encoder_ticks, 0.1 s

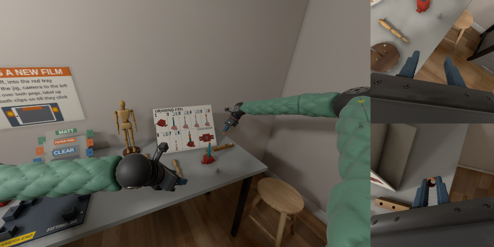R joints -53 114 33 79 120 -47 -25, 850 -710 82, 40 16 -90, 38 -93 1, 16. L joints 87 26 -88 136 -128 58 52, 503 -183 158, 28 -69 -67, -93 -37 0, 51. Torso joints 542. Camera 145 -45 555, 82 -38 -41, -42 -91 0
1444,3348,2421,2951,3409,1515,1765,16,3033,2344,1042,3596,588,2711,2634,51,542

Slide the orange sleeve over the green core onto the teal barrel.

1491,3286,2430,3005,3394,1449,1661,9,3033,2345,1042,3596,589,2711,2633,51,542
